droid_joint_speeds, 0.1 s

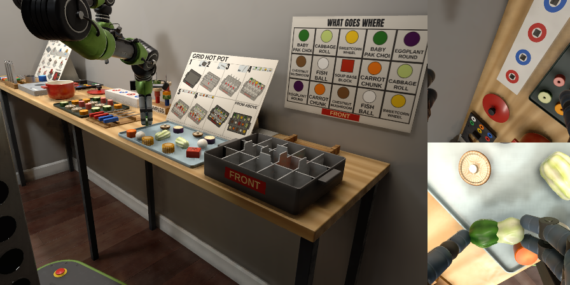R joints -10 -14 93 28 -47 134, 407 -125 58, 0 0 -100, -74 -67 0, 52, tips 0 -38 145, 12 31 147, -12 31 147. L joints 5 30 70 -4 -108 -1, 706 294 252, 53 10 -84, -84 -5 -54, 126, tips 0 75 145, 12 -74 147, -12 -74 147. Torso joints 816. Base. Camera -438 -850 369, 83 44 -35, 48 -88 1

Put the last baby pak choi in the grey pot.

[0.69, -0.15, 0.41, 0.17, -0.40, -0.35, 0.71, 0.000, 0.000, 0.000, 0.000, 0.000, 0.000, 0.000, 0.000, 0.000, 0.00, 0.01, -0.01, 0.00, 0.00, 0.00, 0.00, 0.000, 0.000, 0.000, 0.000, 0.000, 0.000, 0.000, 0.000, 0.000, 0.000, 0.000, 0.000, 0.00]
